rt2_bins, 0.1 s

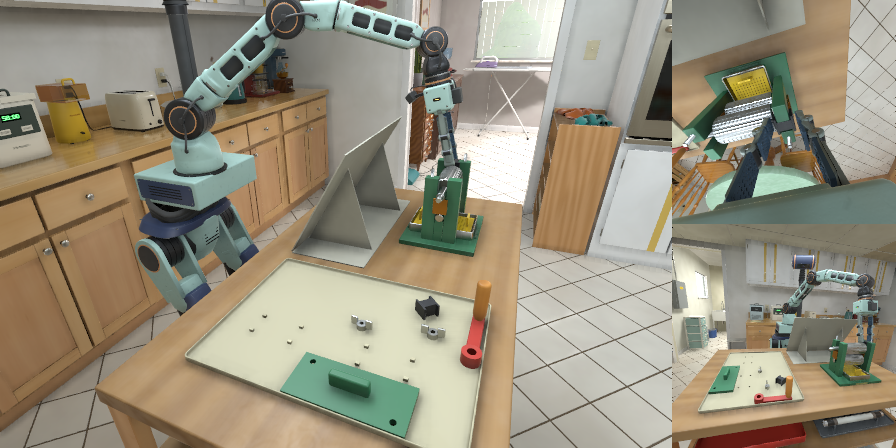R 687 225 190, 25 -1 -97, 0 100 -1, 41. Base. Camera 824 -807 487, -38 81 -44, 91 41 -3

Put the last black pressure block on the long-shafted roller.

0 127 125 137 128 128 128 179 128 128 128
